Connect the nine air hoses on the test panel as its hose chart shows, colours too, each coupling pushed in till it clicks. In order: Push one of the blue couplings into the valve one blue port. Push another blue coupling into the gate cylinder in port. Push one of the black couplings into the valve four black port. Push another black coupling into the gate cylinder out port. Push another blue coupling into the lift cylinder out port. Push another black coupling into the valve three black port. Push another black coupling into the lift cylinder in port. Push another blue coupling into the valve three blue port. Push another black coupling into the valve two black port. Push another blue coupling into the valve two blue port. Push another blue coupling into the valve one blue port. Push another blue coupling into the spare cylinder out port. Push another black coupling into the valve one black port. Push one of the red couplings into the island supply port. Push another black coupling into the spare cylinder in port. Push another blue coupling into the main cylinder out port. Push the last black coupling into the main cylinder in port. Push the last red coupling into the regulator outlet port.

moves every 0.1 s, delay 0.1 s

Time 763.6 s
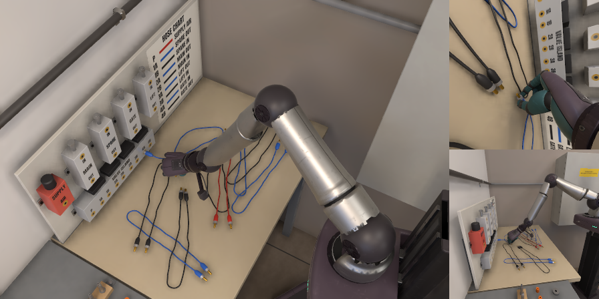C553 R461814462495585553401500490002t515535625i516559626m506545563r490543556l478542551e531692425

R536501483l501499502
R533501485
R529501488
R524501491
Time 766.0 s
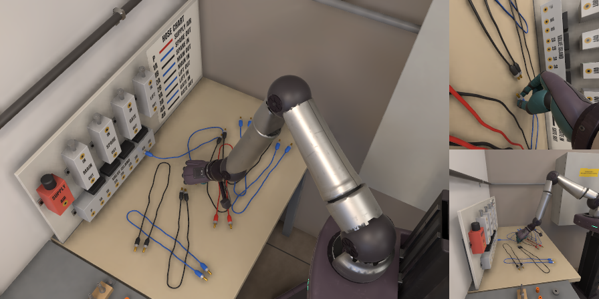C553 R477814456495585553401500490001t515535625i516559627m506544565r490542558l479541553e538686427

Rt500499500i500501500m500500499
Rt500498500i500503500m500500499
Rt500496500i500505500
Rt500491499i499509499m500499503r500500502l500500502
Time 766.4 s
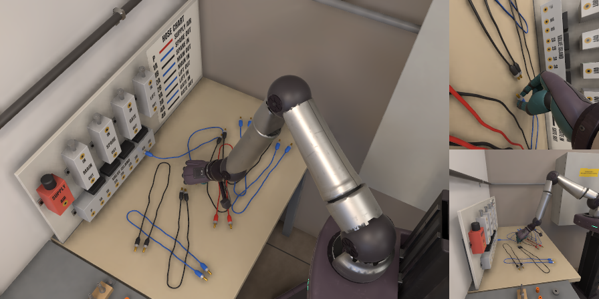C553 R477814456495585553401500490004t514533625i516561626m506544565r490542558l479541553e538686427

Rt500494499i499506499m500499505r500500503l500500503
Rt501497499i500502499m500500504r500500504l500499503
Ri500499500m500500502r500500503l500500503
Rm500500502l500500502
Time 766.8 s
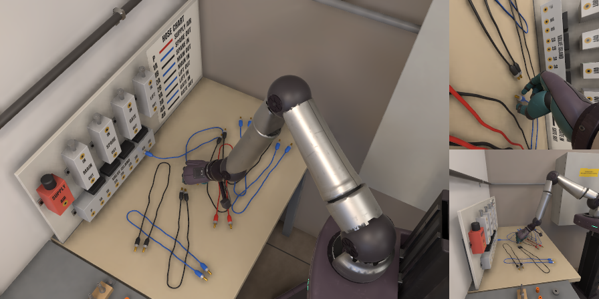C553 R477814456495585553401500490013t515527624i515567625m506543569r490542562l478540556e538686427

Rm500500502r500500502l500500502
R501498500497500500500m500500502
R501497501493501500500m500500502
R500495503487501500500m500500502r500499501l501499501
